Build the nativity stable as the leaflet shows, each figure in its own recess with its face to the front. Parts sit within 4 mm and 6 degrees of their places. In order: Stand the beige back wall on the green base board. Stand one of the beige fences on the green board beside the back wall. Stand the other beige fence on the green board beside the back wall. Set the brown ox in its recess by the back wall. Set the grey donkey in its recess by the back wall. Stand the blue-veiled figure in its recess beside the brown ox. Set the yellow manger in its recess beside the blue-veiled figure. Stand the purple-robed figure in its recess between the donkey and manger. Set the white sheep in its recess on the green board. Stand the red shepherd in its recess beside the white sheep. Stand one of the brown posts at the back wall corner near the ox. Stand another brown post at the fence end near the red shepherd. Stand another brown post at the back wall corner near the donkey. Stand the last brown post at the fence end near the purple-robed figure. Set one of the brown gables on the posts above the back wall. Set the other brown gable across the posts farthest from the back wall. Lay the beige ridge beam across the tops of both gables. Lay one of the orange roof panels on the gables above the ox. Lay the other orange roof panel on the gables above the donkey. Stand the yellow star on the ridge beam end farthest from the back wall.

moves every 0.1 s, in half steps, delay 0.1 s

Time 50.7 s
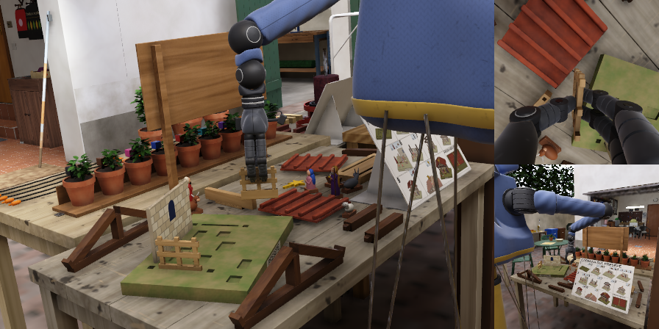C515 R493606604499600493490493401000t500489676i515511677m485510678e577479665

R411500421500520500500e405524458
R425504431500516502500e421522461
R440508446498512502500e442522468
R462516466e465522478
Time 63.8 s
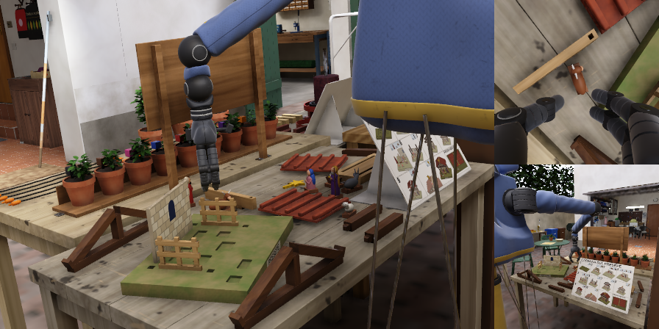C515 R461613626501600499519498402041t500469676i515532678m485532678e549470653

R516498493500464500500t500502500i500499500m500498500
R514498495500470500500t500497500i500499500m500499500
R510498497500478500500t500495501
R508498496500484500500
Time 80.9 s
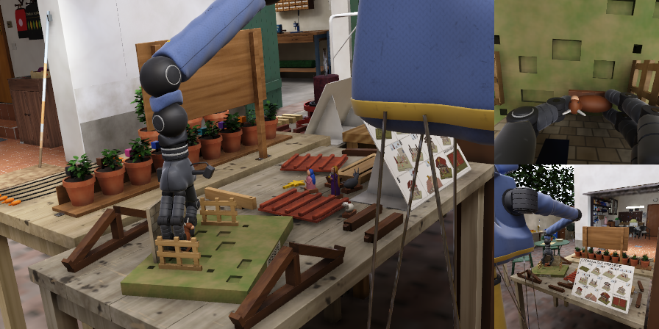C515 R451620549503600501470502404047t500484677i515554679m485554679e511482620

hold
hold
hold
hold
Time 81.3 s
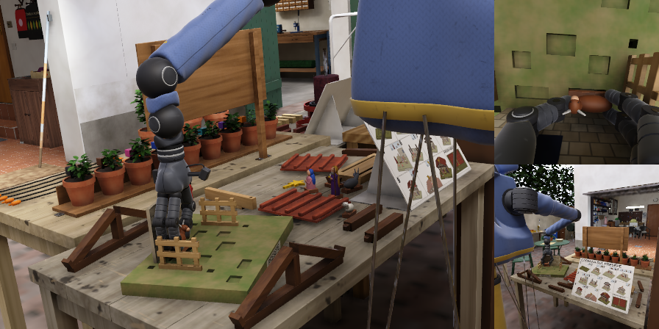C515 R449620548502600500470501404047t500484677i515554679m485554679e510483620

R500500498
R498504498
R498506498
R500506498
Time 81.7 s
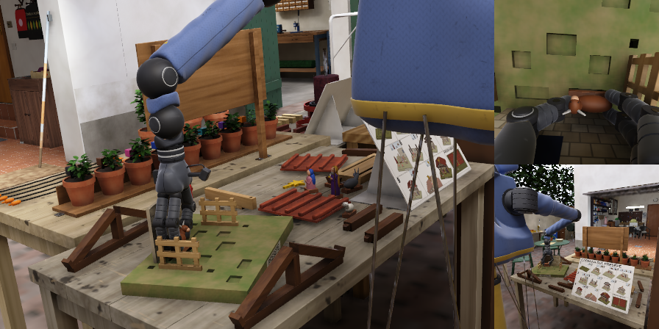C515 R449620548502600500470501404047t500484677i515554679m485554679e510483619

R502506498
R502506498
R500506498
R500506498
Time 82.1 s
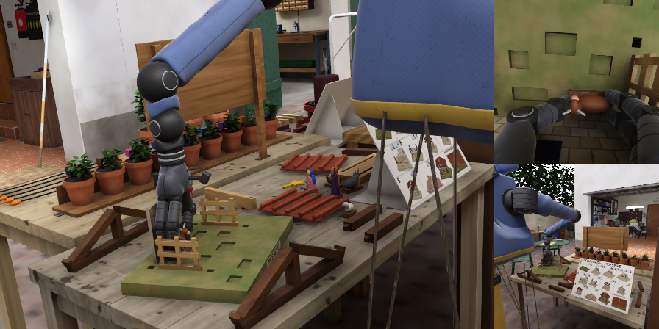C515 R449623548502600500470501404047t500484677i515554679m485554679e510485619

R500504498
hold
hold
Rt500495498i500509500m500511499
Ri500511499
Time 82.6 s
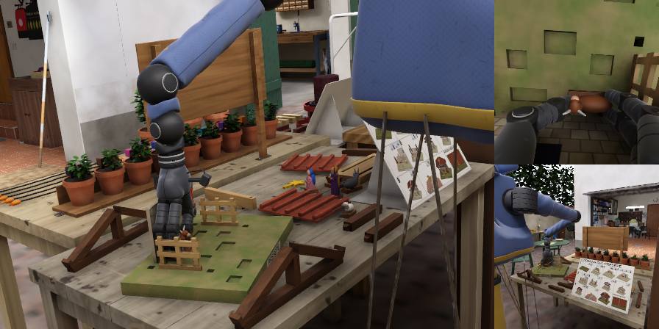C515 R449623548502600500470501404048t500484677i515555679m485554679e510485619

Rt500495498i500511499m500511499
Rt500492500i500505499m500505500
Rt500492502i500499500m500500501
Rt500495502m500498501
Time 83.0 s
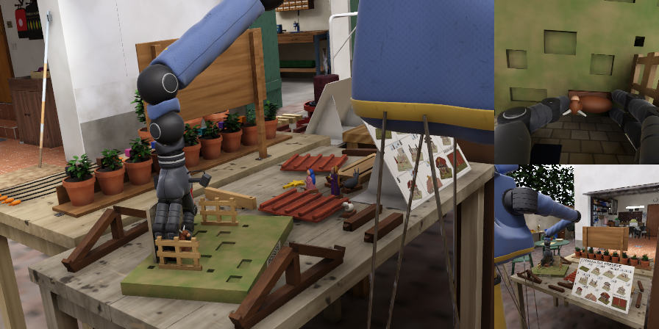C515 R449624548502600500470501404068t500475676i515565678m485565678e510485619

Rt500499501m500497500
hold
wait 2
R500480498
R500458498
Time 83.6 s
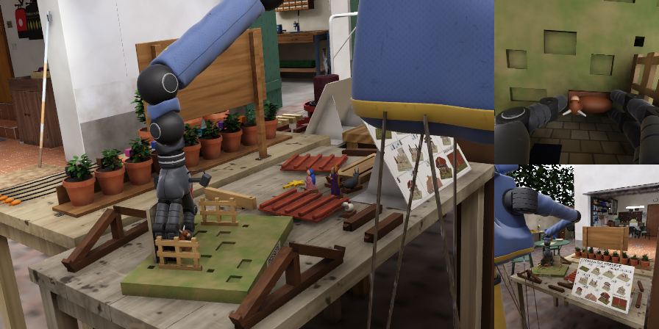C515 R449624548502600500470501404067t500474677i515563678m485562678e510485619

R500436498e498458506
R502426496500500498500e498450506
R500428496e500456506
R500440496e500466504
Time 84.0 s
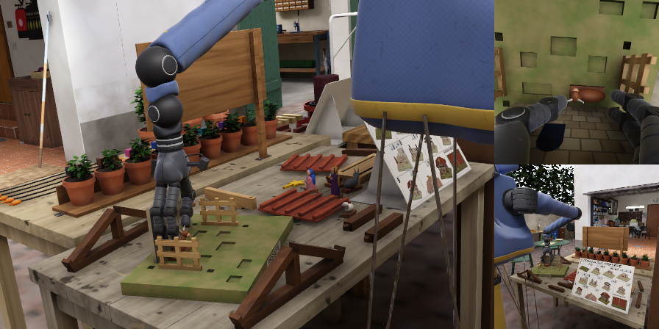C515 R449610548502600500470501404067t500474677i515563678m485562678e511475621

R500464498
hold
R500498498
hold
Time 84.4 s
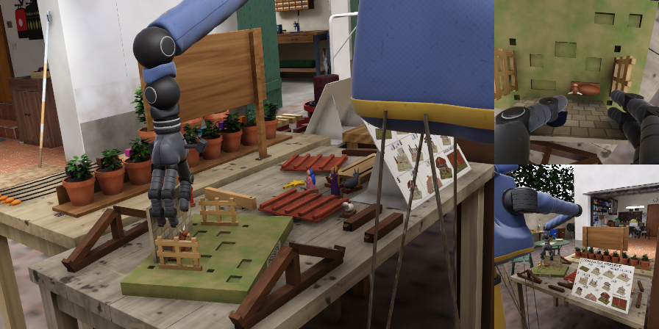C515 R449604548502600500470501404067t500474677i515563678m485562678e511472622

R500494496t500497500i500497500m500496500
R502478498i500489500m500488500
R502456498t500498500i500489500m500488500
R500428498i500489500m500488500
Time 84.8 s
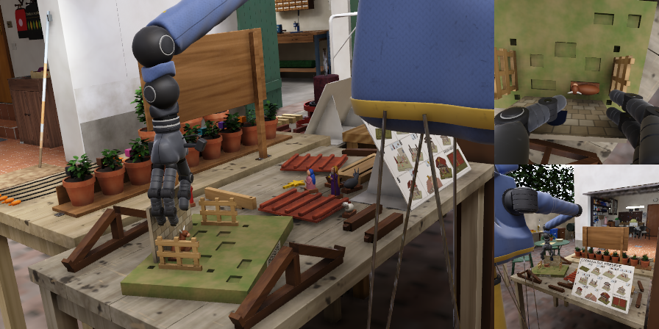C515 R449603548502600500470501404064t500472677i515559678m485558678e511471622

R500410496i500489500m500488500e506444508
R500392496i500488500m500488500e508428507
R500382496i500488500m500488500e510424505
R500382496i500488500m500488500e512428505
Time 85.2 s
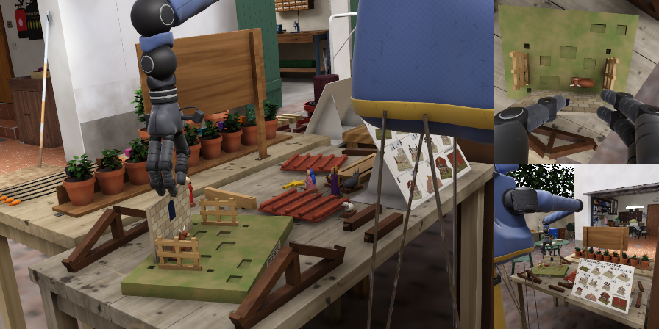C515 R449582548502600500470501404048t500471677i515543679m485541678e514455624

R500388498i500487500m500488500e512426501
R500402496t500502499i500499499m500499499e509406489
R500418496t500507498i500497499m500498499e509390479
R500434496t500501500i500498500m500499500e508400475
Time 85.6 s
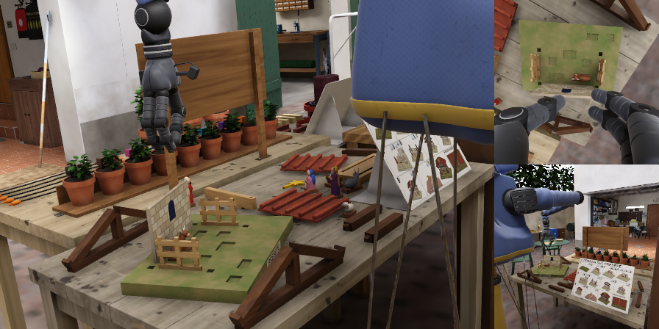C515 R450562548502600500470501405037t500471676i515532678m485530678e516441624

R500450496t500505499i500492499m500493499e509436485
R500474498t500508497i500489498m500490498e506476496
Rt500496501i500498500m500499501
hold
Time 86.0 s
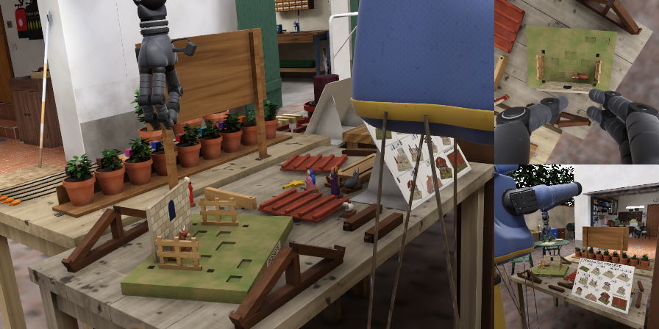C515 R450552548502600500470501405022t500480674i515525677m485524676e518426621

hold
Rm500501500 B500500499
B501497492
B502491478
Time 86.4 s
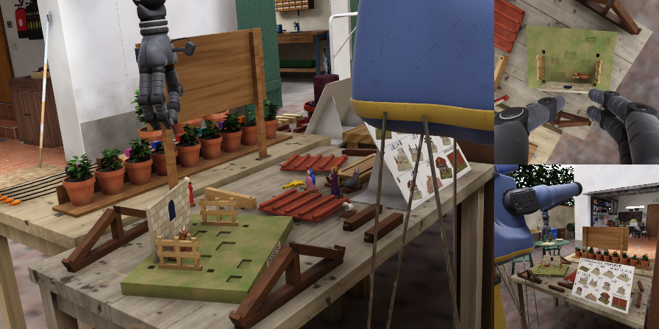C515 R449552549502600500470501405033t500471677i515527678m485527678e518426621

B503484462
B503478449
B504473438
B504471431
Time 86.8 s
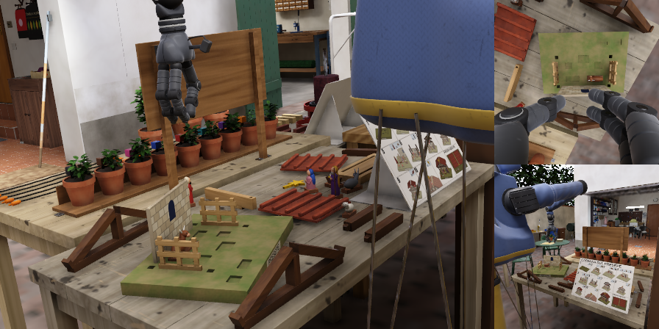C515 R460552567503600500461501408034t500471677i515528678m485527678e536426633

B504470427
B504470429
B505472434
B504476443
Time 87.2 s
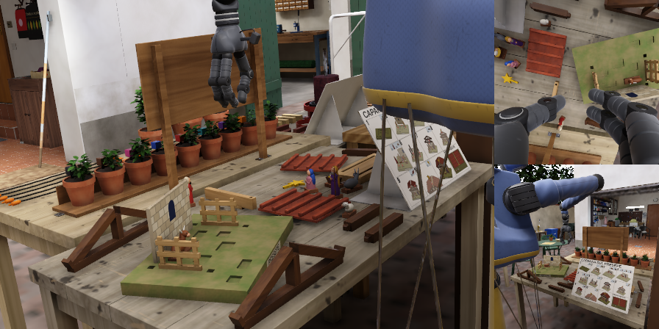C515 R490552603502600499443501418034t500471677i515528678m485527678e577426651

B503481456
B502487471
B501494486
hold
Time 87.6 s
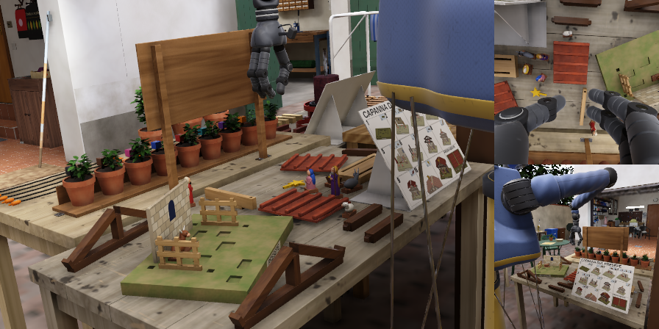C515 R513552623502600499432500427034t500471677i515528678m485527678e605426659

hold
hold
hold
hold
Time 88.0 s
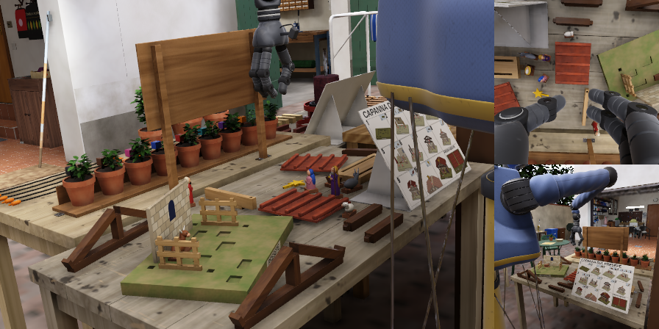C515 R513552623502600499432501427034t500471677i515528678m485527678e606426659

hold
hold
hold
R500496498500490500500
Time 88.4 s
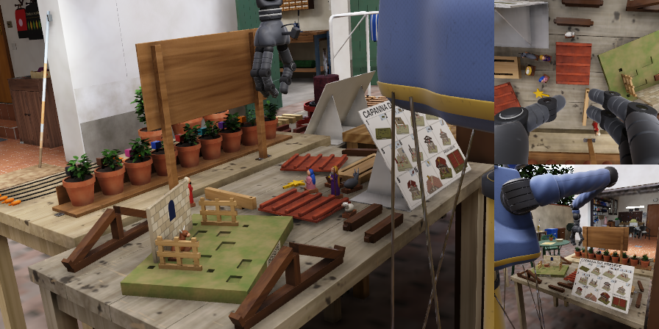C515 R513552623502600499432501427034t500471677i515528678m485527678e606426659

R506496502500480500500
R529500512500468500500
R552506525500460500500
R577510537498454502500e576490523
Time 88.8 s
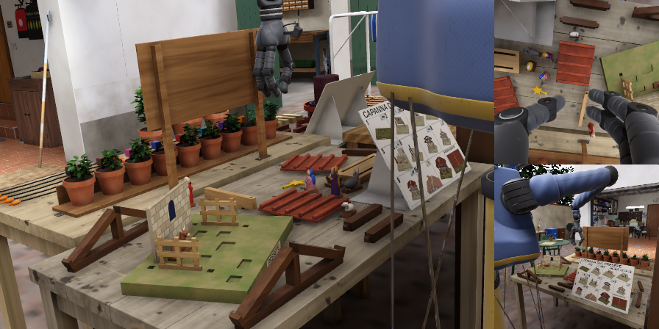C515 R515552624502600499442501418034t500471677i515528678m485527678e608425659

R593510546498454502500e592488526
R599506550498452502500e598488524
R597504548500452500500e595488520
R595508548500452500500e595492516
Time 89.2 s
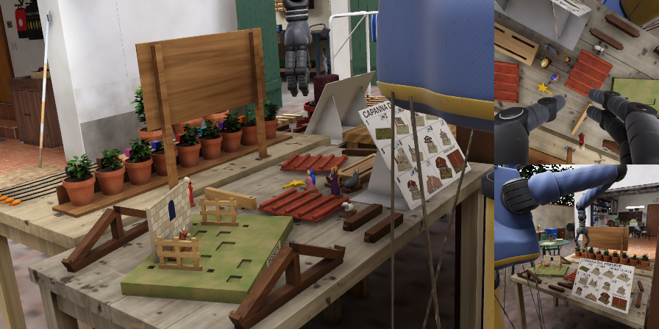C515 R536554635501600498478499403034t500471677i515528678m485527678e631421665

R593512548500454500500e595496514
R591526546500456500500e587506513
R583544541500458500500e573520513
R562570530500464500500e545540515
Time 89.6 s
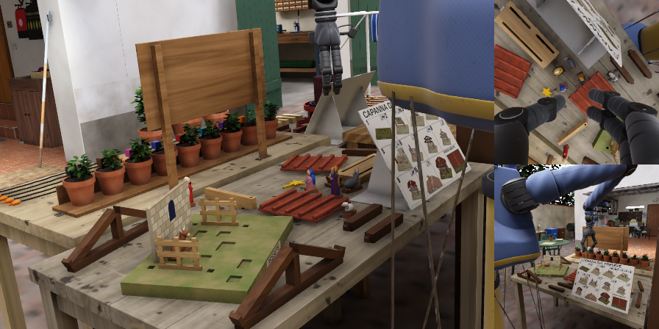C515 R554558644501600498507498400034t500471677i515528678m485527678e646421667

R539592520500468500500e519558519
R521610509500474500500e497574520
R508618501500482500500e481582519
R504624498500488500500e477586517
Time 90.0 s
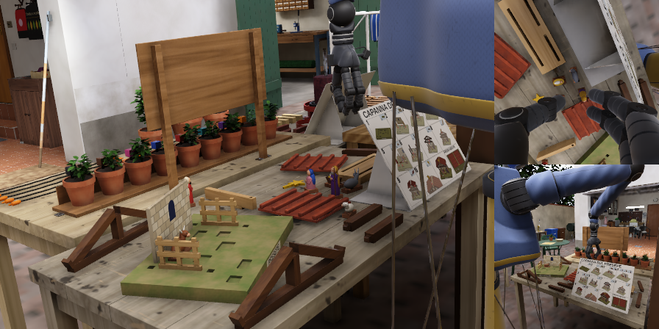C515 R564580650502600497533497405034t500471677i515528678m485527678e650436672

R500616498500492502500e477592513
R500600496e499606514
R500584496e509602511
R500566498e504580506
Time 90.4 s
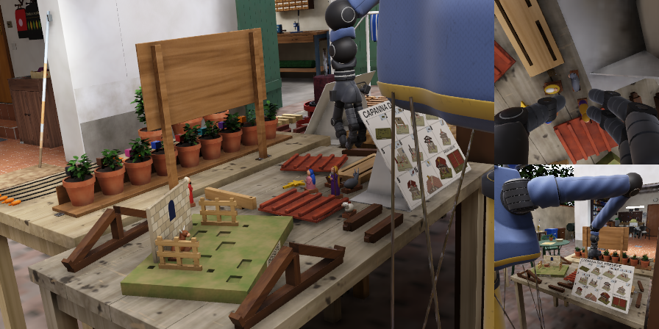C515 R564601650502600496537496407034t500471677i515528678m485527678e647450674

R500546496502500500500e506562504
R498522496e506542502
R498506496e506520504
Re502506500
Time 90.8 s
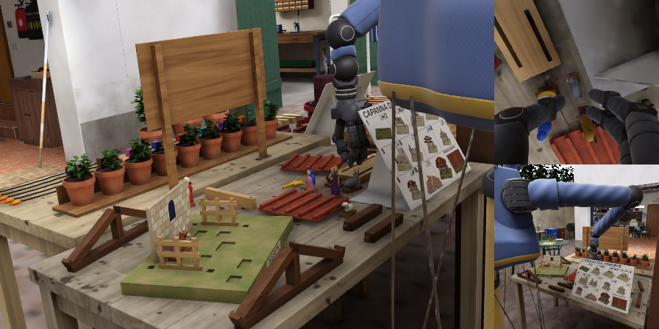C515 R564612650502600497538496407034t500471677i515528678m485527678e648463675

hold
R500500498
R502516496
R502532496502502500500
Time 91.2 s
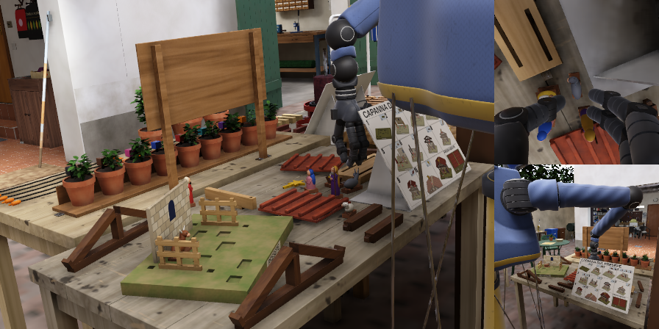C515 R564612650502600497537497407034t500471677i515528678m485527678e648464675

R502542496
R500544496
R500546494e502552498
R498542496e514564497
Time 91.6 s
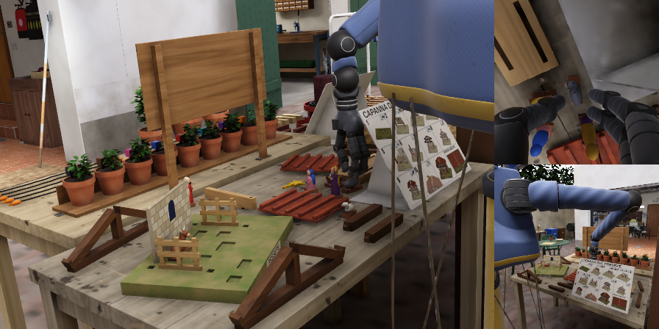C515 R565621649502600497537497407034t500471677i515528678m485527678e647470675

R500536498e514554497
R502526498
R500510498
hold
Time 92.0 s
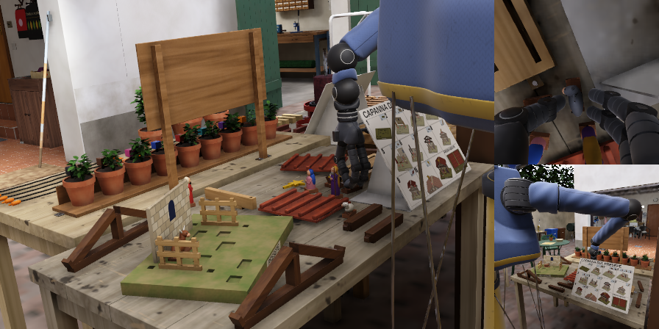C515 R565629649502600497537497407034t500471677i515528678m485527678e648480674

R498498498
hold
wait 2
R500496498
R502496498
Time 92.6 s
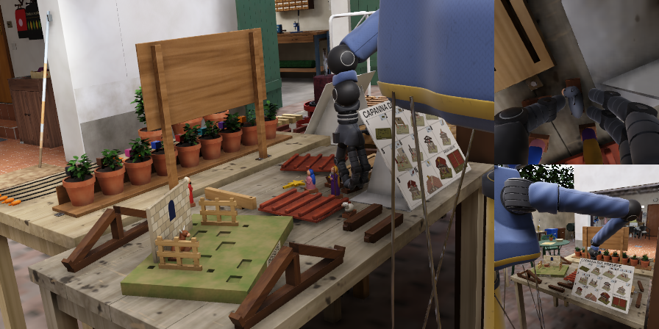C515 R565629649502600498537497407034t500471677i515528678m485527678e648480674

hold
R500498498
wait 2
Rt500505500i500496500m500495500
hold
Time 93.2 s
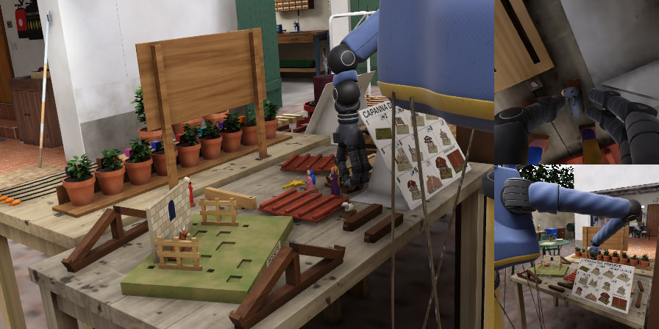C515 R565629649502600498537497407033t500471677i515528678m485527678e649480674

Rt500505500i500496500m500495500
Rt500505500i500496500m500495500
Rt500505500i500496500m500495500
Rt500500499i500496500m500499500
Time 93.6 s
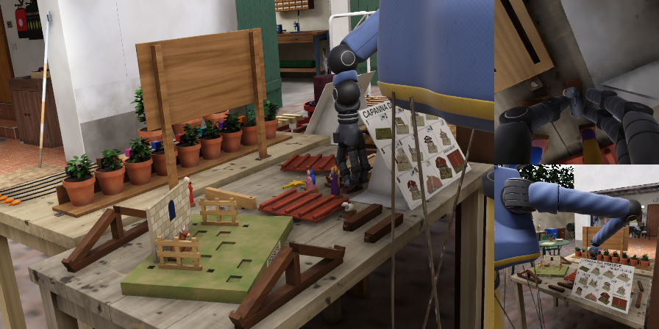C515 R565629649502600498537497407022t500478677i515522678m485521678e649480674

Rt500499500i500496501
Ri500496501
Ri500495500
Ri500494500
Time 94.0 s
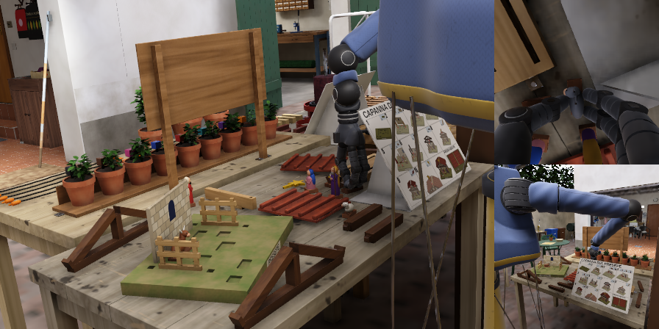C515 R565629649502600498537497407020t500477677i515518679m485521678e649480674

Ri500493500
Rt500506498i500496498m500496499
Rt500511496i500494496m500492497
Rt500515494i500492495m500490496
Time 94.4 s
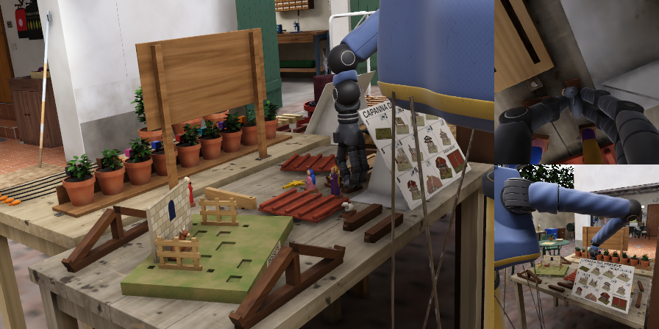C515 R565629649502600498537497407017t500478677i515515678m485520678e649480674

R500492498i500490496m500491497
R500482498
R498472498
R498466498m500491497
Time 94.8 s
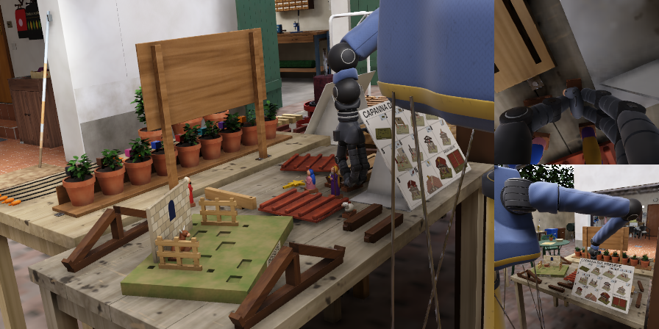C515 R565627649501600498537497407016t500479676i515515678m485519678e649479674

R500472498
R500484498
hold
Rt500514495i500489496m500490497
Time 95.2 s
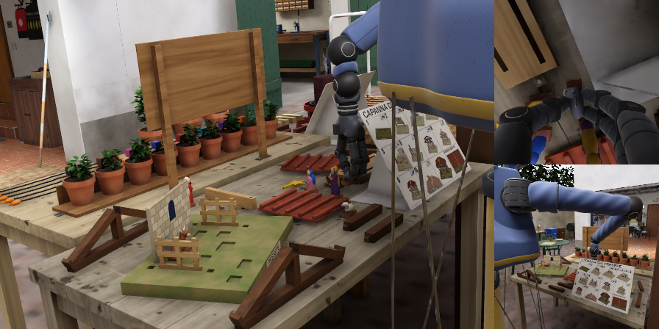C515 R565623649501600498537497407016t500479676i515515678m485519678e650476675

hold
R498482496
R498454496
R491426487502506500500e502456502
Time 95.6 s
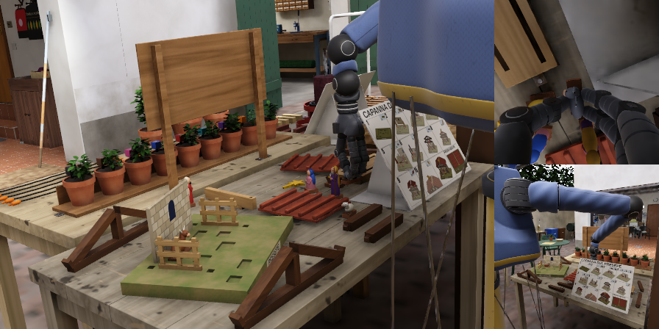C515 R565621649501600498537497407016t500479676i515515678m485520678e650476675

R480410469500514500500e490448501
R463406448500522500500
R449416429500532498500
R441430420500542498500
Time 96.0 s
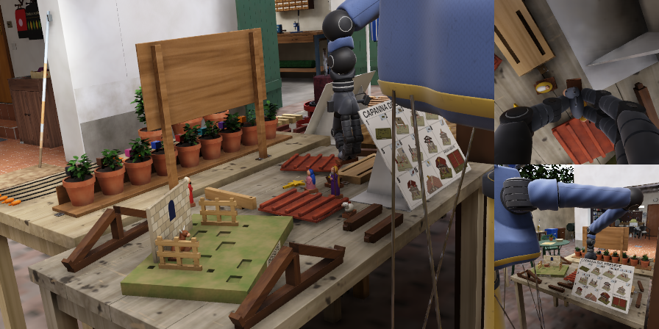C515 R560603642500600499525499403016t500479676i515515678m485520678e649466675

R439446420500550498500
R443464425500554498500
R449480429500558498500e435508490
R454498435502560500500e435518488
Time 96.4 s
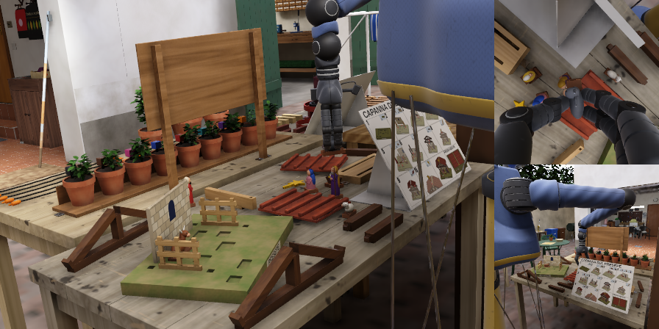C515 R548593626501600499488499401016t500479676i515515678m485520678e635464673

R454508435502560500500e437532486
R452516431500558500500e437540484
R447520429500558500500e428538478
R445524425502558500500e414510473
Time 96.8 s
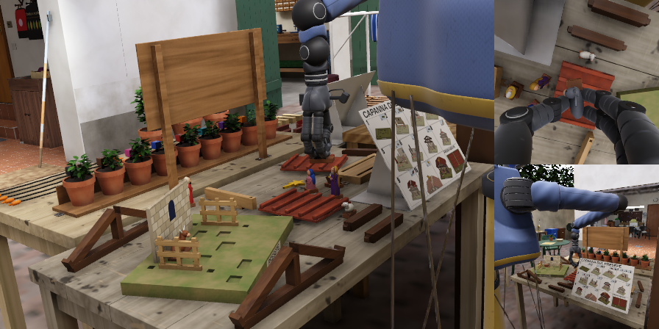C515 R538596613501600500448500415016t500479676i515515678m485520678e621469670

R443524421502556502500e406504466
R445526421502556502500
R447528423500556502500
R447526429500556502500e431544462
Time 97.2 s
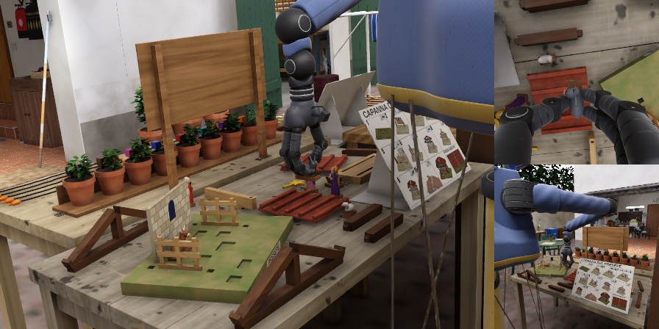C515 R526602597500600502417501444016t500479676i515515678m485520678e601473663

R451532429500558502500e421514457
R452530433500560502500e425514455
R454528435500558502500t500513495m500489496e441536460
R454524435500558502500e449552459
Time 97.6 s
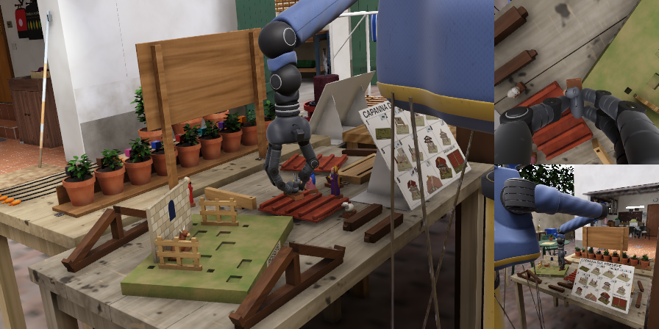C515 R516608583500600502401500483016t500479676i515515678m485520678e585479654

R452522431500558502500e445550453
R447516425500554504500
R443510421502548504500
R445508423502542502500
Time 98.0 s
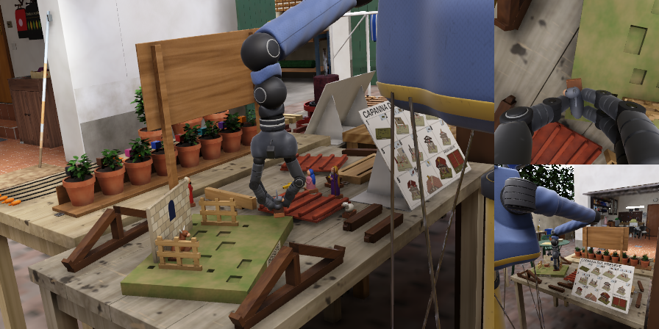C515 R505613569499600502403499523016t500479676i515515678m485519678e573489644

R454508431500534502500
R465514450500524502500
R482522471500512502500
R493522488500504502500e491514487
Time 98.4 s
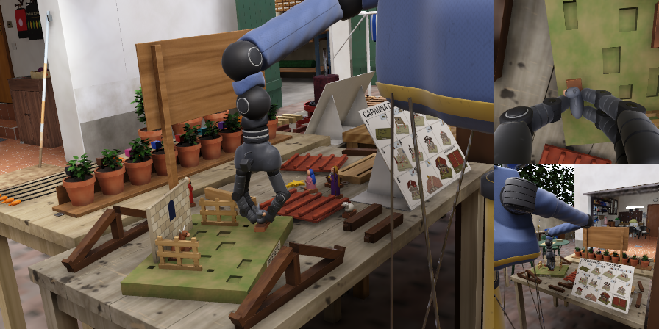C515 R495616557499600503410498544016t500479676i515515678m485519678e562496633

hold
hold
hold
hold
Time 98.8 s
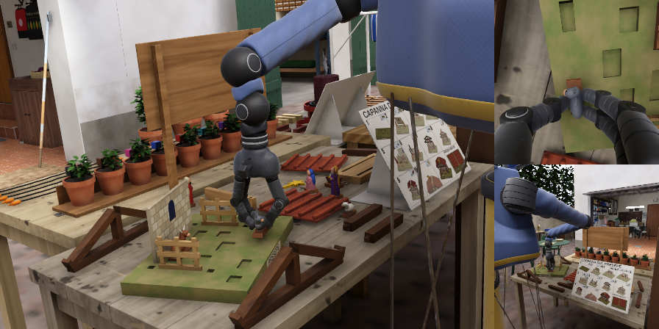C515 R495618556499600503411497545016t500479676i515515678m485519678e561498631

hold
R502498500
hold
hold
R502498498
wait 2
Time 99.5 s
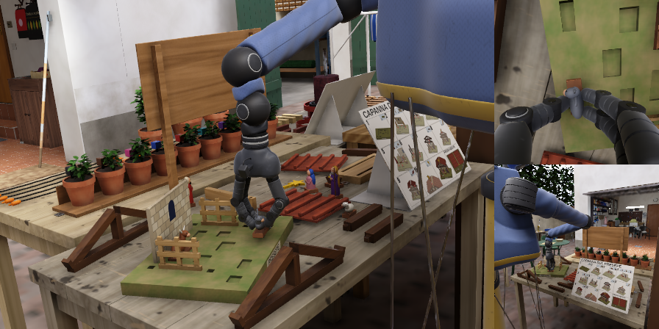C515 R495618556499600503411497545016t500479676i515515678m485519678e561498631

R502502498502502500500
R502506498502502502500
R502506498502500502500
R502506500
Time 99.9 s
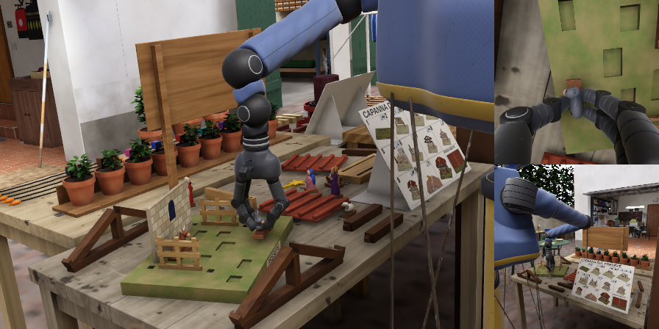C515 R495620556498600504411496546016t500479676i515515678m485519678e561499631

R502506498
R500506498
R500506500
R500508500
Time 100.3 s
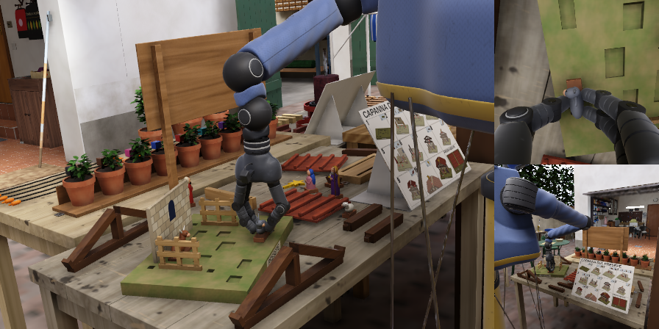C515 R495621556498600504411496545016t500479676i515515678m485519678e561500631

hold
R502500498
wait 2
Rt500506498i500494498m500494498
Rt500501500i500499500m500499500
Rt500499500i500502500m500501500
Rt500497500i500503500m500503500
Rt500496500i500504500m500504500
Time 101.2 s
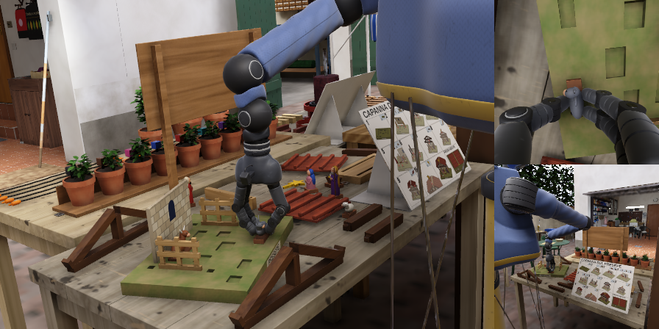C515 R495622556498600504411496545018t500478676i515516678m485521678e561500630

hold
Rt500499500i500505500
Ri500505500
hold
